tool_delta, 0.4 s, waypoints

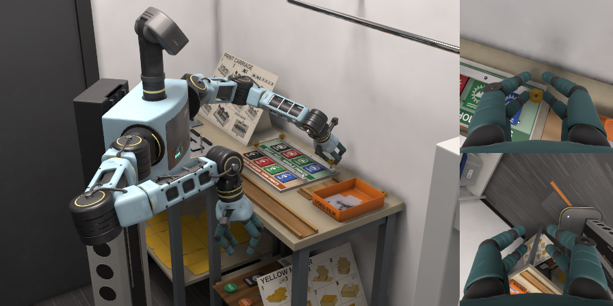R 14 827 1189, 17 98 -4, -96 17 23, 30, tips 19 -23 131, 19 23 131, -19 23 131, -19 -23 131. L 353 962 1926, 40 80 45, 75 0 -66, 16, tips 19 16 131, 19 -16 131, -19 -17 132, -19 17 131. Base. Camera 1018, -1 44 90, 100 2 0

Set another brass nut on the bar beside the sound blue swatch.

R500500500500500500501t500500500i500501501m500500500r500499499 L494500507500500500501t500500500i500500500m500514495r500486495 B500500500
